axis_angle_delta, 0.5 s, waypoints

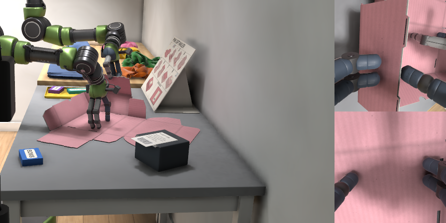R 535 -46 800, 15 -2 -99, 0 -100 2, 80, tips 0 -49 145, 12 47 147, -12 48 147. L 493 130 908, 26 -42 -87, 0 -90 43, 21, tips 0 19 129, 12 -18 131, -12 -18 130. Base. Camera 1167 -1415 1284, -26 92 -28, 95 29 7

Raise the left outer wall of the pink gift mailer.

right position: -0.5 -0.2 -1.8; rotation: -0.93 0.08 0.36 0.8; gripper: 8.3; thumb: 0.0 -0.4 0.1; index: 0.0 0.0 0.0; middle: 0.0 -0.1 0.1
left position: 0.1 -8.5 -0.7; rotation: -0.98 -0.14 0.12 17.0; gripper: 2.0; thumb: 0.0 -0.1 -0.1; index: 0.0 0.1 0.0; middle: 0.0 0.0 0.1
base: 0.0 0.0 0.0
